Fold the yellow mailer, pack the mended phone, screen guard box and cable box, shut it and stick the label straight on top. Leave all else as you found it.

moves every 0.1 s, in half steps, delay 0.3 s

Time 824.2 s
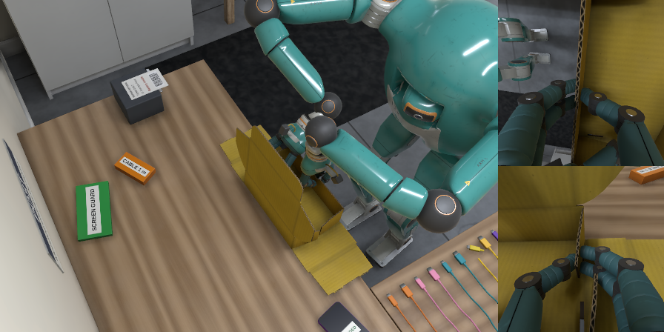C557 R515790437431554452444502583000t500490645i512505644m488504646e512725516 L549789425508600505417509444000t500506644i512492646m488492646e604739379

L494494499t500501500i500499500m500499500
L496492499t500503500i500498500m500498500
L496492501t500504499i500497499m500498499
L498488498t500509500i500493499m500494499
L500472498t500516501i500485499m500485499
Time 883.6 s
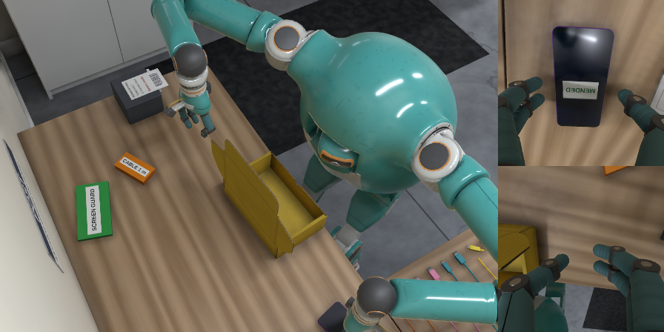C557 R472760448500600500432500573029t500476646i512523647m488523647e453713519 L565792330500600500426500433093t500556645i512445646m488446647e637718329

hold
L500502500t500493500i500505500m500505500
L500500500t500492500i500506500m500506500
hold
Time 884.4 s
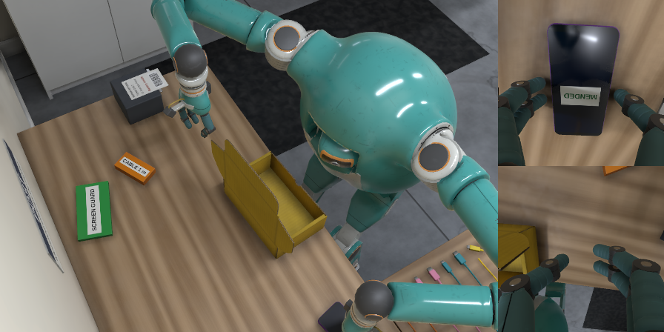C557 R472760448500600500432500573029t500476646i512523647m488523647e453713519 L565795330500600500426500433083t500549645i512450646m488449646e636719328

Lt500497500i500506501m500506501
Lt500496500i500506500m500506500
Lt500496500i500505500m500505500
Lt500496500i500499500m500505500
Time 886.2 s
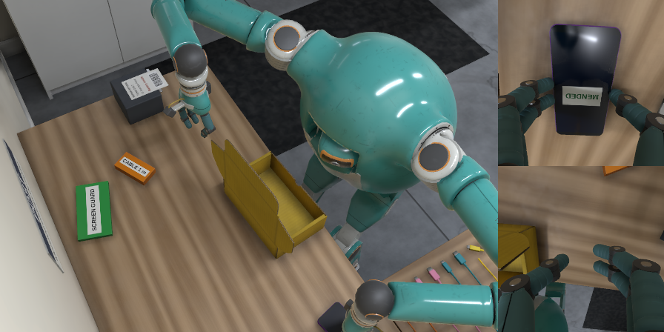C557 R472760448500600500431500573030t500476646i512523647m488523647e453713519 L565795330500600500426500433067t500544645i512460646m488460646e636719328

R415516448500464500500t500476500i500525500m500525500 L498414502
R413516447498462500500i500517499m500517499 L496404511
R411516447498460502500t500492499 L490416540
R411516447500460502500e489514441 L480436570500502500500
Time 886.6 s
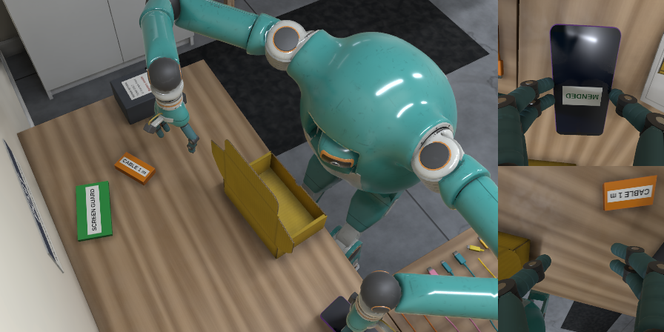C557 R457762439501600500417501556083t500449646i512549648m488549647e450718513 L565782330500600500426500433067t500544645i512460646m488460646e638715330

R411514445500462502500e491514439 L475454587
R409514445498462502500e494514434 L472464593500504500500e445496482
R411516445498460502500 L472466597
R411512445498460502500 L470464596500502500500
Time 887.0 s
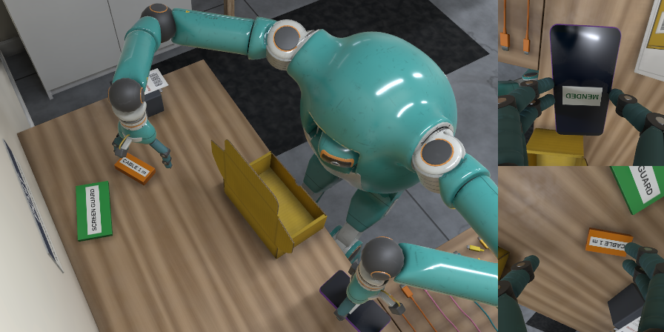C557 R440765429501600500406501533106t500438646i512561647m488561647e447724501 L562766339500600499426499433067t500544645i512460646m488460646e636712329

R411518445498460502500 L472470597502504500500
R413520447498464502500 L470468596
R433542460498472502500 L468468594502502500500
R458564474499480504500 L462470595502502500500
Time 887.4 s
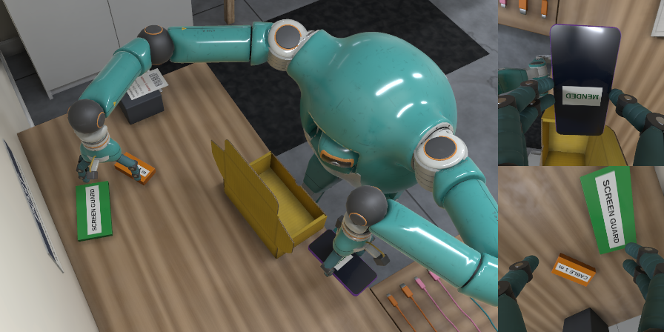C557 R420769417501600501400501504106t500438645i512561647m488561646e446727485 L556759359500600499424499435067t500544645i512460646m488460646e621711325

R478564487 L456474594500504500500
R491550495 L452476592e382468534
R498528500 L451478590502502500500e390466547
R500508500500500500500 L451484587502502500500e399474552
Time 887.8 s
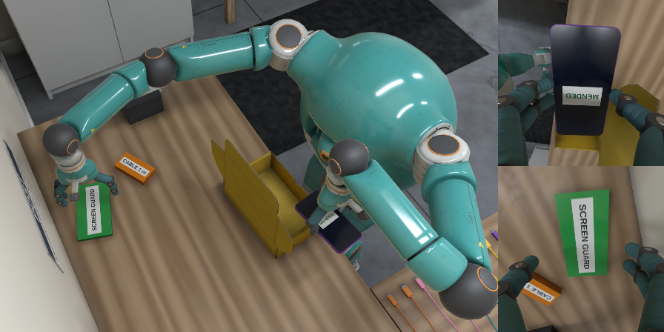C557 R405780408500600500402501481107t500438645i512561647m488561646e449729469 L548751383500600500422499437067t500544645i512460646m488460646e596708325

L451514574502504500500e410496548
L453548560e425516540
R500498500 L460574541500504502500
L467586523
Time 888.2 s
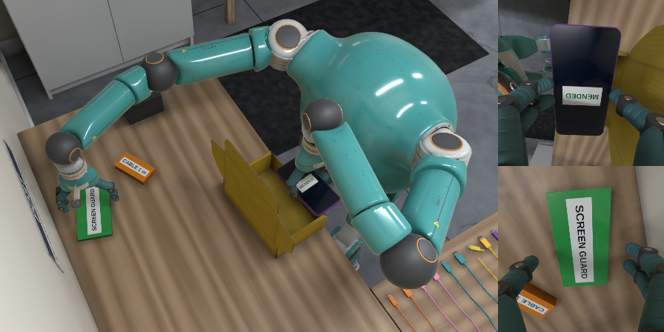C557 R405785408500600500402500481107t500438645i512561647m488561646e449733468 L538748400500600500421500438067t500544645i512460646m488460646e570701336

L476570514
L483550511502502502500
L491526505
hold
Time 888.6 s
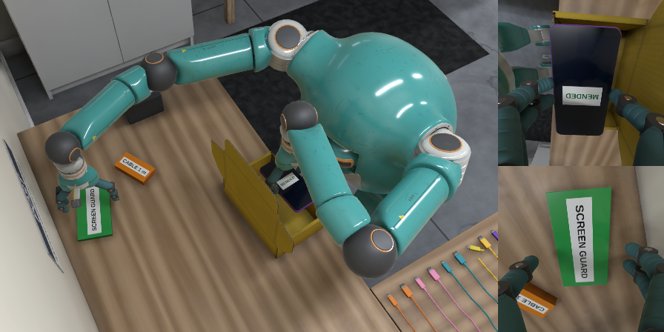C557 R405785408500600500402500481107t500438645i512561647m488561646e449733468 L529762410500600499420500440067t500544645i512460646m488460646e556708342

L500498500500500500500
hold
L498502500
L494516499
L488534498
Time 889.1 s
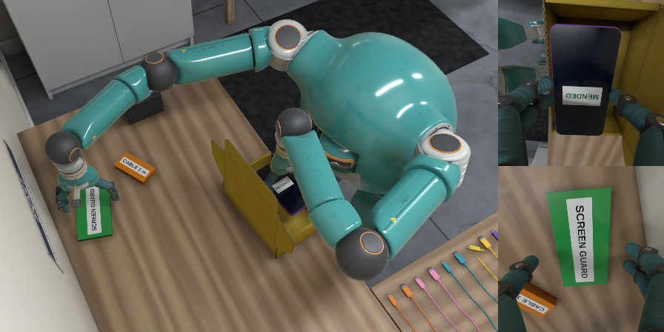C557 R405785408500600500402500481107t500438645i512561647m488561646e449732468 L526769412500600500419500441067t500544645i512460646m488460646e554713343

L482546499
L482552499
L486550498
L491548495
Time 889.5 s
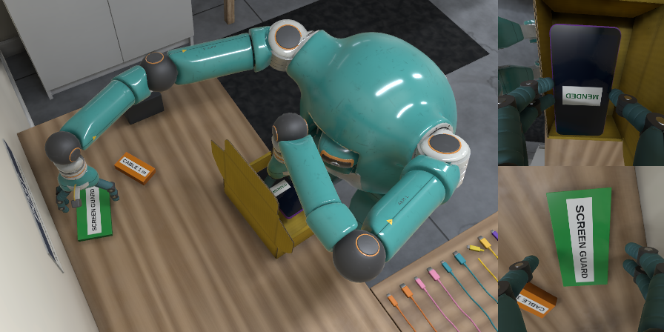C557 R405785408500600500402500481107t500438645i512561647m488561646e449733468 L524774411500600500419500441067t500544645i512460646m488460646e553715343

L493544495
L495542497
L496532499
L498524498
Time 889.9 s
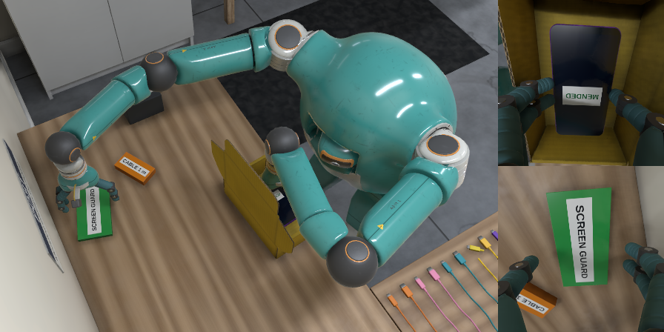C557 R405785408500600500402500481107t500438645i512561647m488561646e449733468 L522784411500600500419500441067t500544645i512460646m488460646e552723344

L500520498
L500518500
hold
hold
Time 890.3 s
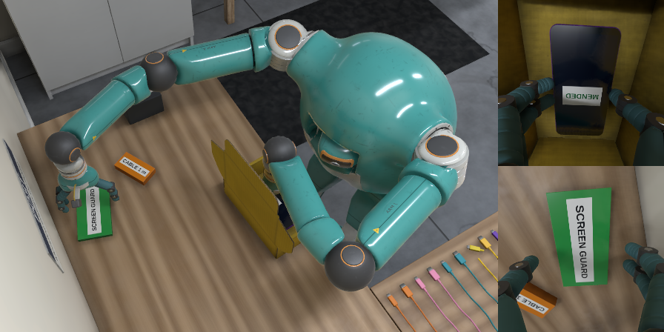C557 R405785408500600500402500481107t500438645i512561647m488561646e449733468 L521793410500600500419500441067t500544645i512460646m488460646e551728344

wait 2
L502500500t500487499i500511499m500511499
Lt500495500i500504500m500504500
L500500500t500501500i500499500m500499500
Lt500502500i500498500m500498500
Lt500503500i500497500m500497500
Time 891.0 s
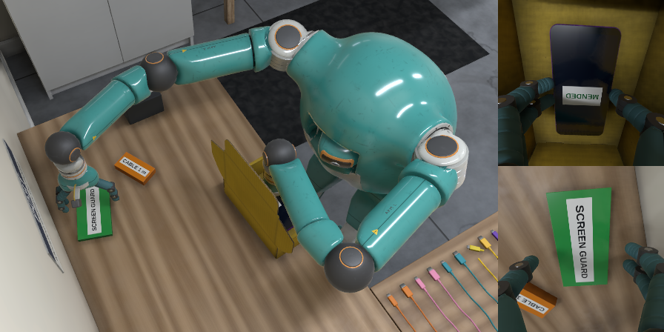C557 R405785408500600500402500481107t500438645i512561647m488561646e449733468 L521794410500600500419500441067t500544645i512460646m488460646e551729344

Lt500504500i500496500m500496500
Lt500504500i500495500m500495500
Lt500501500
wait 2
Lm500499500
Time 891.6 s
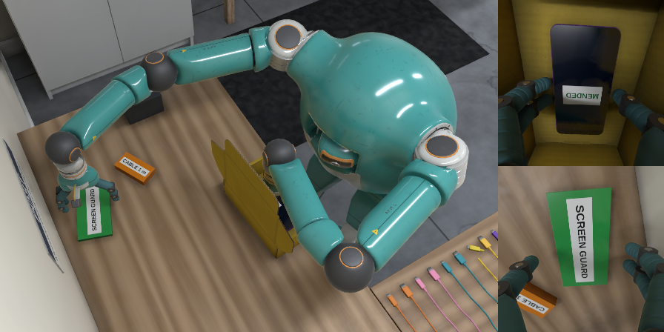C557 R405785408500600500402500481107t500438645i512561647m488561646e449733468 L521794410500600500419500441077t500549646i512455647m488455647e551729344

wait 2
R498516500500498500500 L502480502
R498532500500496500500 L504458501
R498540500500496500500 L505444503
R498540500 L509436507
R500534500 L514428510e503448504
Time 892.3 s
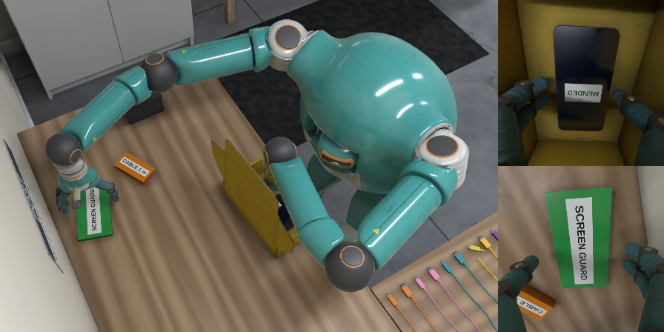C557 R405787408500600500402500480107t500438645i512561647m488561646e449733468 L521791410500600500419500441079t500549646i512453646m488453647e551728344

R500526500 L517426507
R500512500 L520434497
L521446479
L519464453
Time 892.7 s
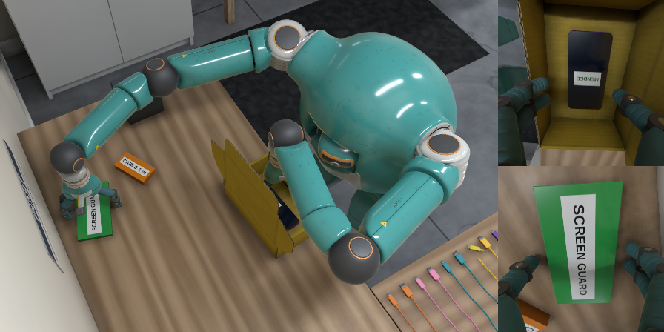C557 R404795408500600500402500479107t500438645i512561646m488561646e449737468 L523777412499600500419499441079t500549646i512453646m488453647e552719344

L516482431
L514490421
L514490421
Ri500500501m500500501 L514488423
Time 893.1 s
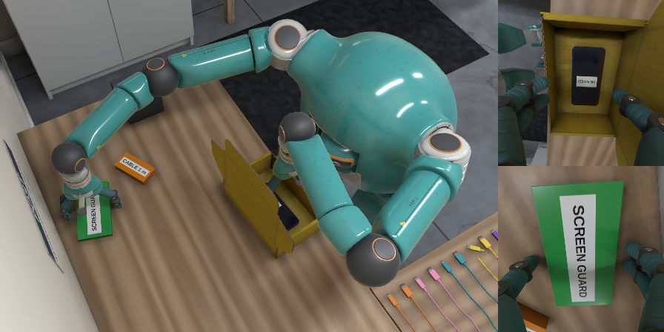C557 R404795408499600500402499479107t500438645i512561646m488562646e449737468 L527767407499600500419499441079t500549646i512453646m488453647e558712340

L516488423
L516490421
L514490421
L514490421
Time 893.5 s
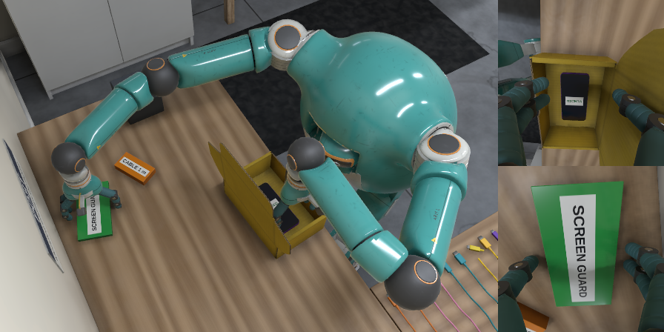C557 R404795408499600500402499479107t500438645i512561646m488562646e449737468 L531764390500600500419500441078t500548646i512453646m488453647e574713330

Ri500501500 L514488421e567494488
L514490423e564494492
L515490425e556498495
L512490433e548500497
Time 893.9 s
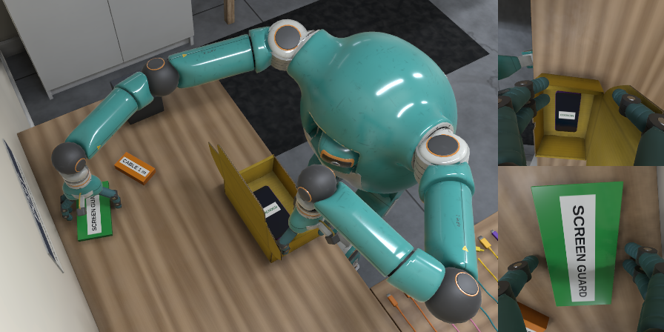C557 R404795408499600500402499479107t500437645i512561647m488561647e449737469 L535762373499600500419500441078t500548646i512453646m488453647e591714325

Rm500500499 L510494448e535494501
L504496473e514494502
L499498492e500502500
Le498500500
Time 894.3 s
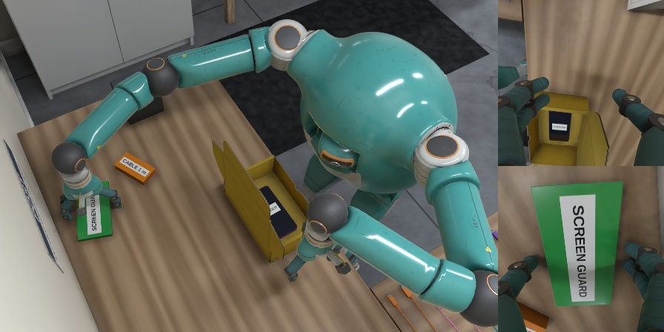C557 R404795408499600500402499479107t500437645i512561647m488561647e449737469 L538759356499600500419500441078t500548646i512453646m488453647e604713324

hold
L500500500
Rt500505500i500497499m500495500
R500504502i500496499m500494500
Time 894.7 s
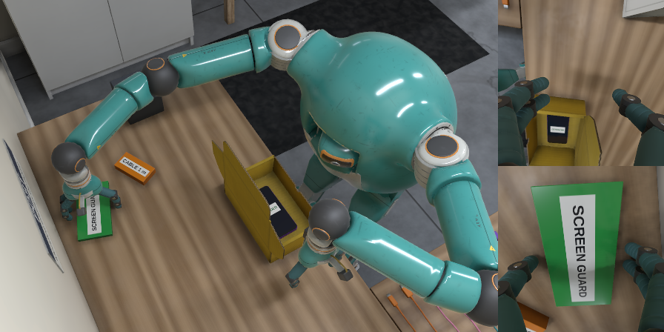C557 R404795408499600500402499479107t500437645i512561647m488561646e449737468 L539759353500600500419500441078t500548646i512453646m488453647e606712324

R500502502i500495500m500494500
Rt500504501i500493501m500493501
R502502500i500493501m500493501
R502502500t500503500
Rt500497500i500494500m500494500
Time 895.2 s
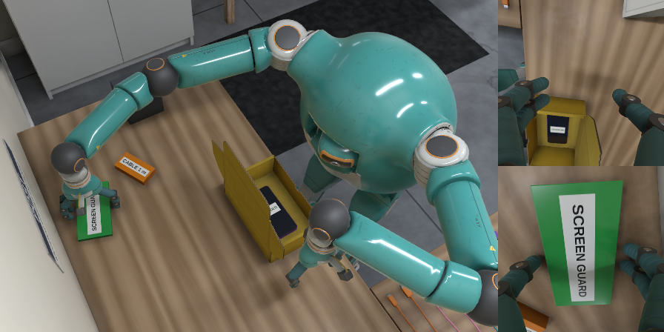C557 R404795408499600500402499479099t500441645i512559646m488557646e449737468 L539759353500600500419500441078t500548646i512453646m488453647e606712324

Ri500495500
Ri500495500m500495500
R502502500t500499500i500494500m500494500
hold
Ri500494501m500494501
Ri500494501m500494501
Ri500494501
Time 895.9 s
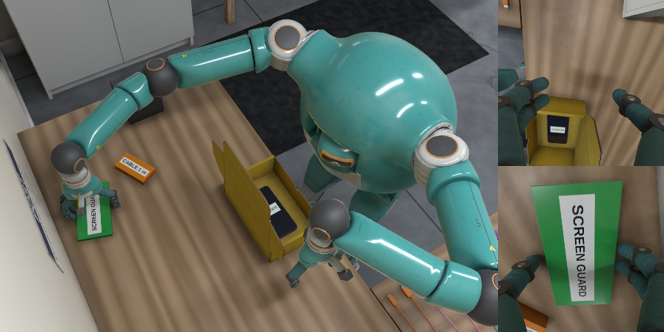C557 R404795408499600500402499479095t500440646i512552646m488550646e449737468 L539759353500600500419500441078t500548646i512453646m488453647e606712324

R502502502i500495500m500495500
Ri500495500
Ri500495500m500495500
Ri500495500m500495500
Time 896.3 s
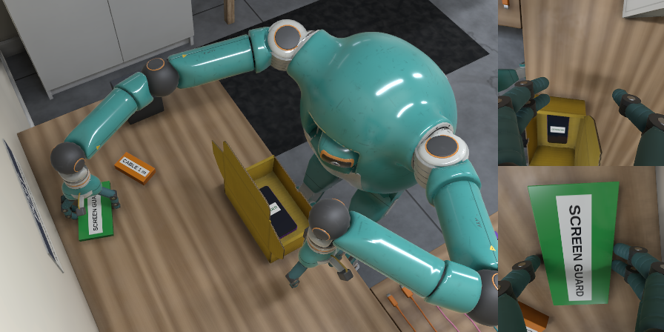C557 R404795408499600500402499479090t500440646i512547647m488546647e449737468 L539759353500600500419500441078t500548646i512453646m488453647e606712324

R502500500i500495500m500495500
Ri500495500m500495500
Ri500495500m500495500
Ri500495500m500495500
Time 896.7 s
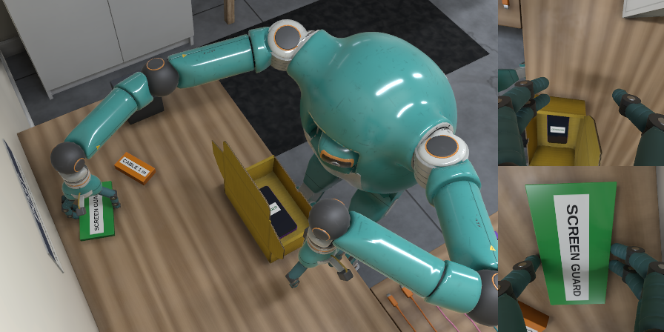C557 R404795408499600500402499479087t500440646i512544647m488543647e449737468 L539759353500600500419500441078t500548646i512453646m488453647e606712324

Ri500495500m500499500
Rt500512500i500499500m500498500
Rt500517500i500496499m500495499
Rt500520500i500492499m500492499
